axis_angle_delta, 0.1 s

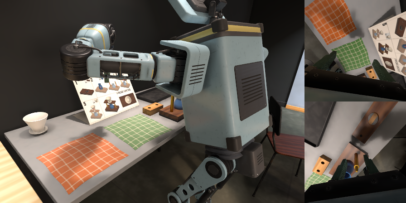R 401 -289 203, 0 1 -100, -53 -85 -1, 50. L 403 343 306, 0 0 -100, 87 -50 0, 110. Base. Camera -418 752 531, 71 -61 -36, -64 -77 4

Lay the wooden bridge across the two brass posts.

right position: 1.3 -4.1 -3.1; rotation: 0.00 0.00 -1.00 15.5
left position: 0.0 0.0 0.0
base: 0.0 0.0 0.0
